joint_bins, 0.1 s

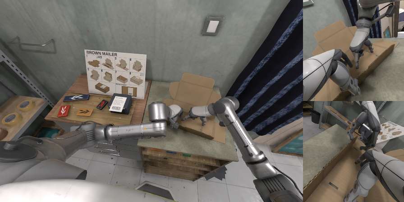R joints 24 26 -26 103 62 -82 -44, 558 -125 882, 1 0 -100, 8 100 0, 75, tips 9 -11 132, 16 112 134, 7 47 80, -11 43 72. L joints 28 26 -60 119 9 -71 57, 512 -28 930, 1 -21 -98, -91 41 -10, 26, tips 15 -23 120, 17 -83 124, 6 -47 80, -10 -43 71. Torso joints 845. Base. Head 15 50. Camera 125 21 1540, 62 17 -77, 26 -97 0

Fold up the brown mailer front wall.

128 128 128 128 128 128 128 147 128 128 128 128 128 128 128 128 128 128 128 128 131 123 130 123 128 117 134 23 128 128 128 128 128 128 128 128 128 128 128 128 128 128 128 128 128 128
